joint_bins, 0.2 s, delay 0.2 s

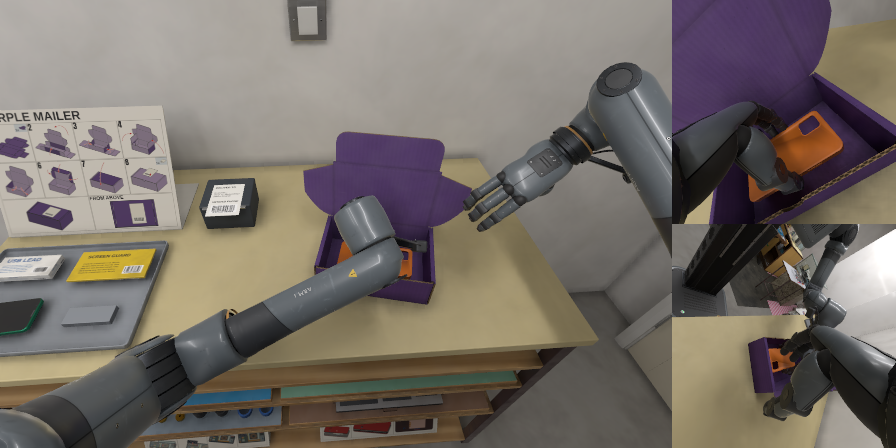R joints 52 44 -20 75 100 -105 -102, 617 -208 1035, 25 25 -94, -66 75 2, 75, tips 16 1 123, 28 92 125, 6 93 125, -17 92 121. L joints 33 17 -46 98 8 -82 57, 590 -2 902, -1 -5 -100, -100 3 0, 73, tips 17 -4 124, 28 -92 125, 6 -93 125, -17 -93 121. Torso joints 685. Base. Camera 131 13 1443, 70 11 -70, 15 -99 0

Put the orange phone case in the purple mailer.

128 128 128 128 128 128 128 198 128 128 128 128 128 128 128 128 128 128 128 128 126 127 126 124 126 132 129 154 127 133 128 128 125 128 128 128 128 128 128 128 128 128 128 128
